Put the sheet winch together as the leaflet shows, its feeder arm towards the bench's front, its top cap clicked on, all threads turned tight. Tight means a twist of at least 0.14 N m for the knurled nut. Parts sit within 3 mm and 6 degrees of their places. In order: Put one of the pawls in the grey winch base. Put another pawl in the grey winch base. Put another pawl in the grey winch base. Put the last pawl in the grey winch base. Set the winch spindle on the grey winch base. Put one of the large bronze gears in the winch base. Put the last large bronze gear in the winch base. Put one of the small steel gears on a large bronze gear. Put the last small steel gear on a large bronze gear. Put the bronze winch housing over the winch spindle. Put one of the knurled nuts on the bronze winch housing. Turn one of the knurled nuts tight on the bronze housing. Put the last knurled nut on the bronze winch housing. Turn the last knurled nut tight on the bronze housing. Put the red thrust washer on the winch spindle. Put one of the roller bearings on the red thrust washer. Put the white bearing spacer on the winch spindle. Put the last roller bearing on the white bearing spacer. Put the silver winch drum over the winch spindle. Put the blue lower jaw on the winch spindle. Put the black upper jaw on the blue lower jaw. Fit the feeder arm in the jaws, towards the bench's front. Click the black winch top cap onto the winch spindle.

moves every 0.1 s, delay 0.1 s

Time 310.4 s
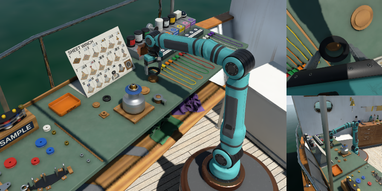C539 R514771642500600500416500446090

R486447462
R483455453
R480464447
R479471443
R477478440
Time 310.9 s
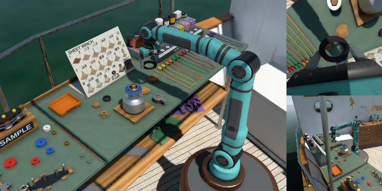C539 R507750624500600500416500446090

R477482438
R476485437
R476488437
R476489437
R476490437
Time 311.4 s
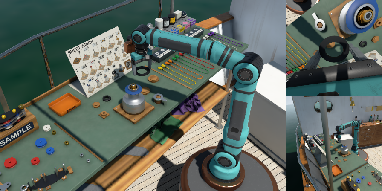C539 R497743600500600501416500446090

R477491437
R478495441
R484506456
R491516474
R497517490
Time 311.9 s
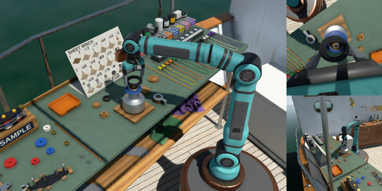C539 R486741573500600500416500446090

hold
hold
hold
R501502500
R502506500
R502508500
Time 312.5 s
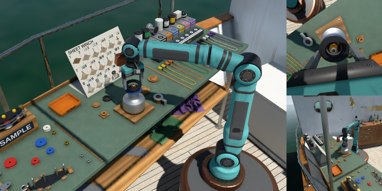C539 R485746571500600500416500446090

R502508500
R501507500
R501507500
hold
hold
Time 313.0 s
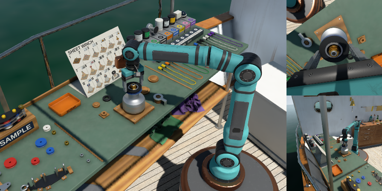C539 R485750571500600500416500446090

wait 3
R502499500
hold
hold
R502499500501500500510
hold
hold
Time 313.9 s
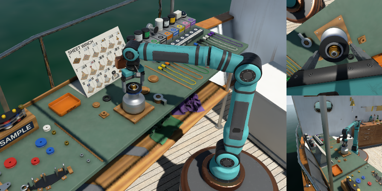C539 R486750572500600500416500446100

hold
R502491500
R504478501500499500500
R513468505500496500500
R528466513500493500500
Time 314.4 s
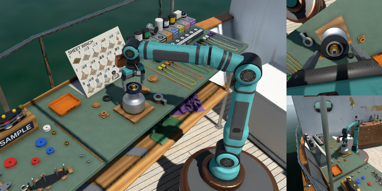C539 R486746572500600500416500446100

R543473520500489500468
R552484526500488500500
R555495527500486500500
R556502528500486500500
R553512525500487500500
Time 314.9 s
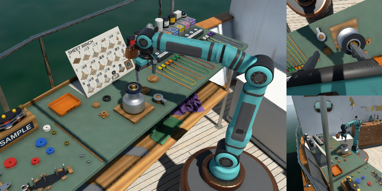C539 R505738581500600500427500432092

R546525522500489500500
R532541515500492500500
R518553509501494499500
R507559503501496499500
R502561500501497500500
